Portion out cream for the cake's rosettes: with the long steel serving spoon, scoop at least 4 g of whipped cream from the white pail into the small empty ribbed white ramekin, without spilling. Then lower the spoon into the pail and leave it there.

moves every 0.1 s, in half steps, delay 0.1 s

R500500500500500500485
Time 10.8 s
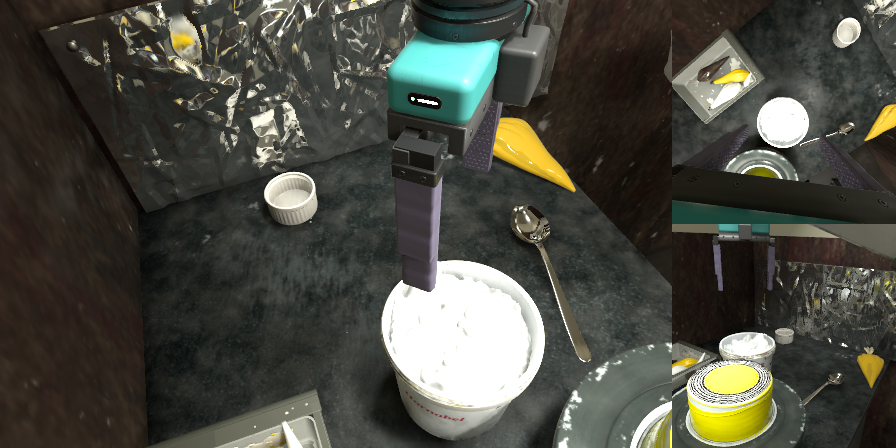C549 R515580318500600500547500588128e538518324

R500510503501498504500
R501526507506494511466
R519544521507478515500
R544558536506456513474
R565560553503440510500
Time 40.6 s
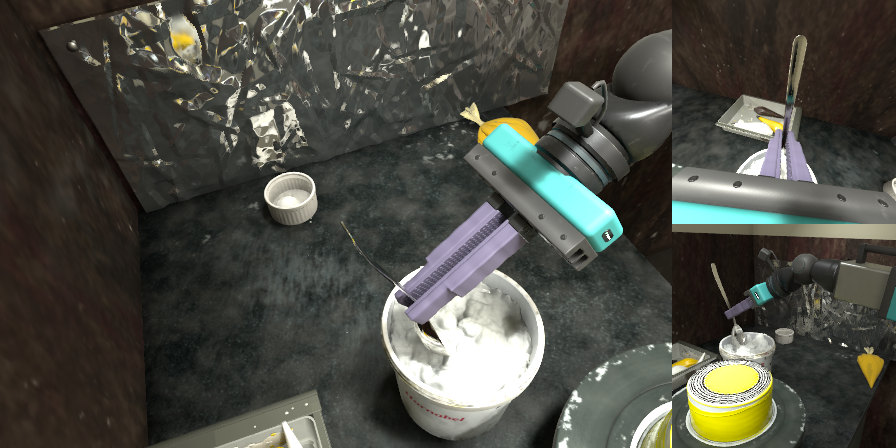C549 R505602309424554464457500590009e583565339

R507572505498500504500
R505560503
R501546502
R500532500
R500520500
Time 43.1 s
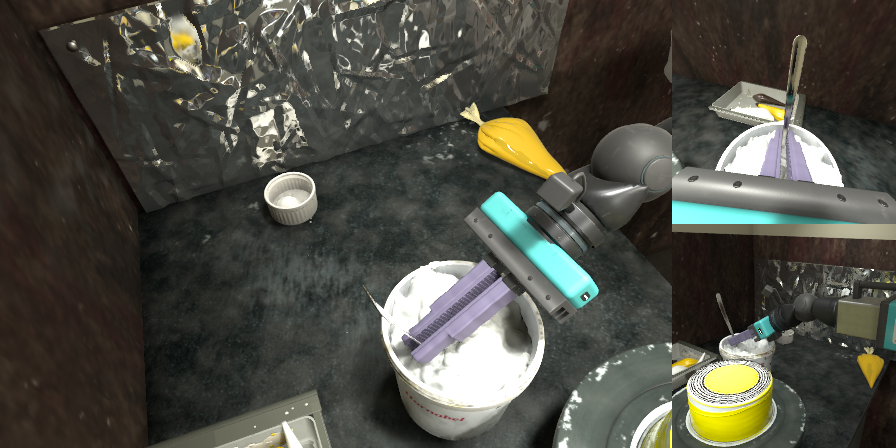C549 R506621310423552463457500590009e585583340

hold
hold
R501500502
R508494504
R516488508500500500508
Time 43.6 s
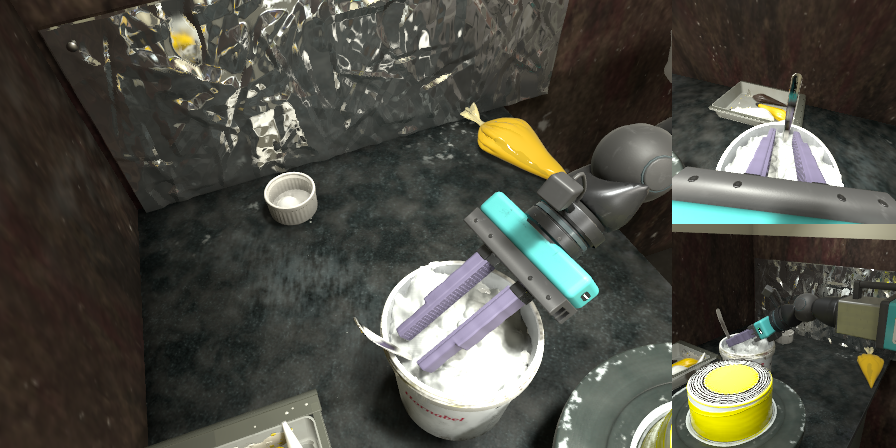C549 R506621310423552463457500590031e585583340

R528476513
R538464519500500500525
R539450520
R535440518500500500540
R532440515
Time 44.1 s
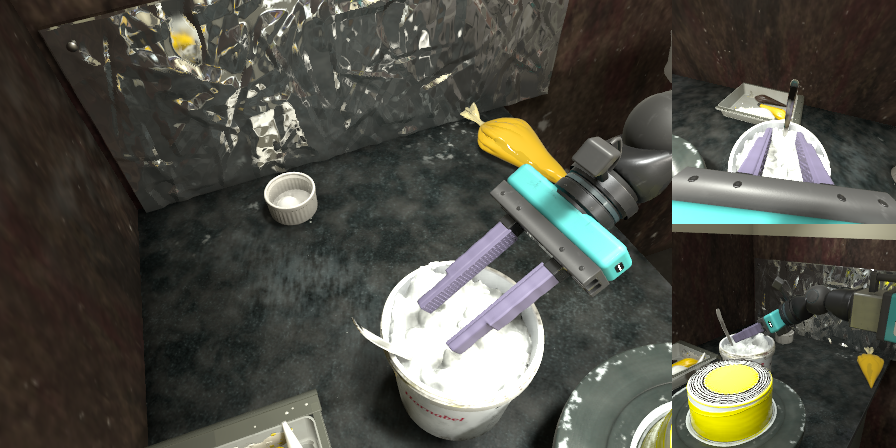C549 R514614313423552463457500590053e592577344

R528442513500500500505
R523454510
R515470506
R505486503
hold
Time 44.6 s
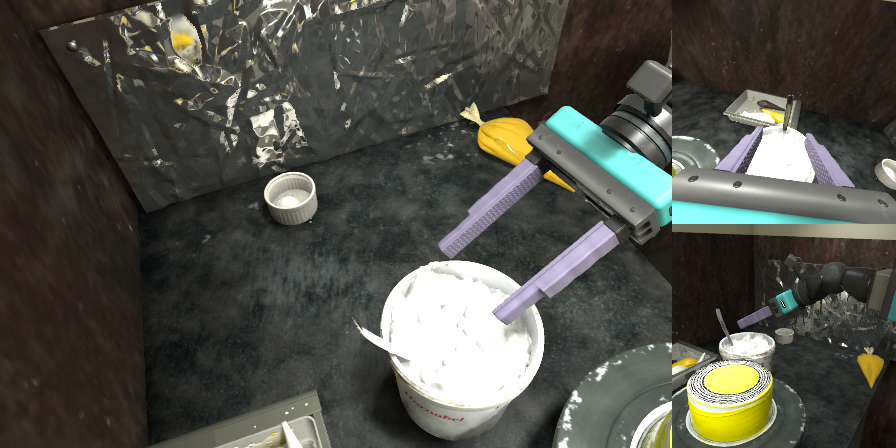C549 R521601316423552463457500590077e599566346

hold
R500500500
hold
hold
hold
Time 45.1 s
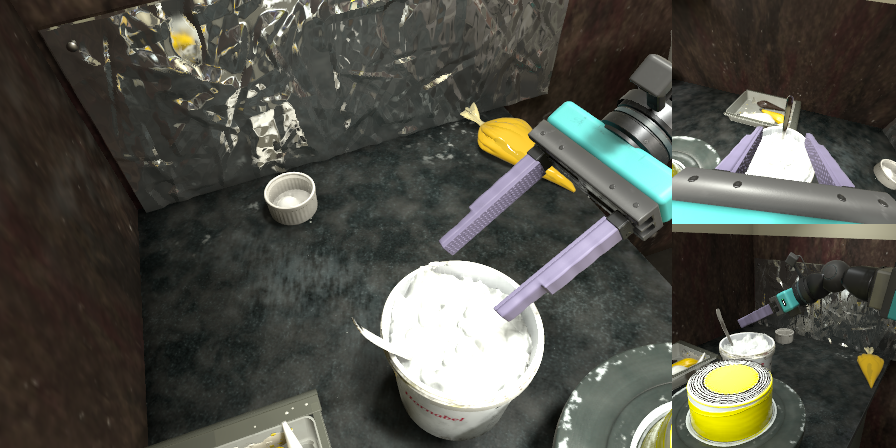C549 R521600317423552463457500590077e599566346

hold
hold
hold
hold
hold
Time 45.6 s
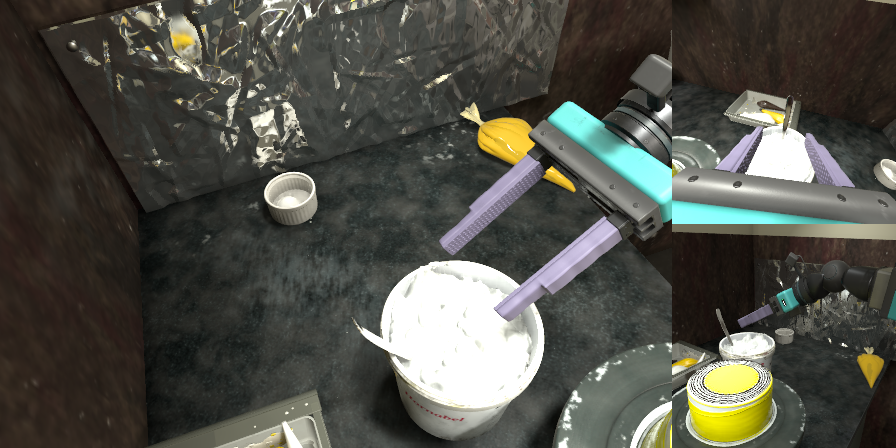C549 R521600317423552463457500590077e599566346

hold
hold
hold
hold
hold
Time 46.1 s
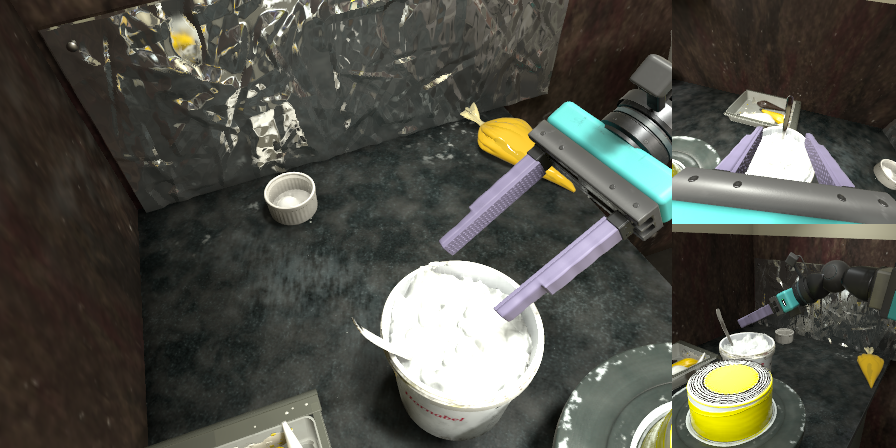C549 R521600317423552463457500590077e599566346

hold
hold
hold
hold
hold
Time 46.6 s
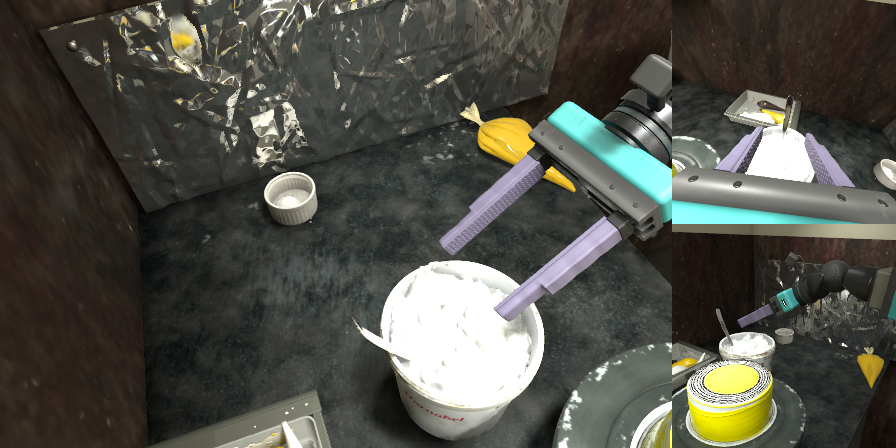C549 R521600317423552463457500590077e599566346

done
